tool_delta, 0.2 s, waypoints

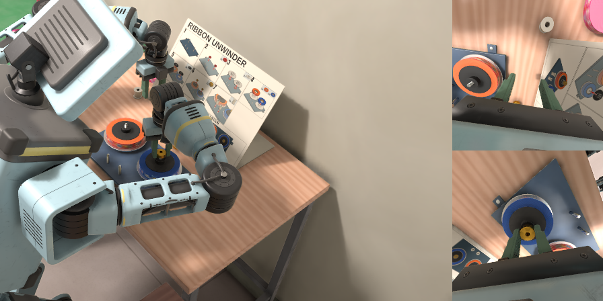R -18 1115 1126, 0 100 0, -94 -1 -33, 29. L -66 1092 1375, 0 100 0, 78 0 63, 50. Base. Camera 2054, 11 69 72, 99 -15 0

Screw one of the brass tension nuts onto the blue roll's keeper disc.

R500500505500500500471
